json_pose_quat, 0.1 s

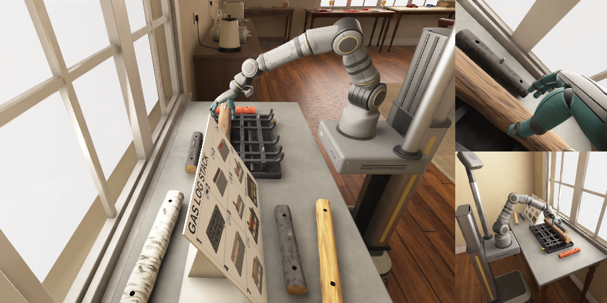R 593 -7 906, 0 2 -100, 100 -5 0, 61, tips 13 2 105, 18 76 106, 3 76 105. Base. Camera 558 933 1373, 2 -83 -56, -100 -2 -1
{"arm": {"position": [0.593, -0.007, 0.906], "rotation": [0.008, -0.723, -0.690, -0.009], "gripper": 0.061, "thumb": [0.013, 0.002, 0.105], "index": [0.018, 0.076, 0.106], "middle": [0.003, 0.076, 0.105]}, "base": [0.000, 0.000, 0.000]}

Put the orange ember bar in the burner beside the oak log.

{"arm": {"position": [0.592, -0.031, 0.931], "rotation": [0.007, -0.786, -0.618, -0.009], "gripper": 0.062, "index": [0.019, 0.076, 0.106], "middle": [0.004, 0.076, 0.105]}}
